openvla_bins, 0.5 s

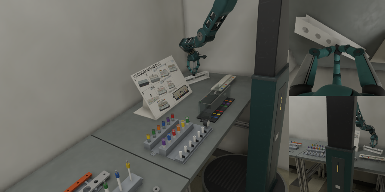R 387 -192 1716, 15 90 41, -89 30 -34, 10, tips 0 -13 152, 12 7 152, -12 7 152. Base. Camera 674, -15 -90 -41

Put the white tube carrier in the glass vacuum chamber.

122 93 112 123 97 114 0 128 129 128 127 127 127 128 128 128 128 128 128
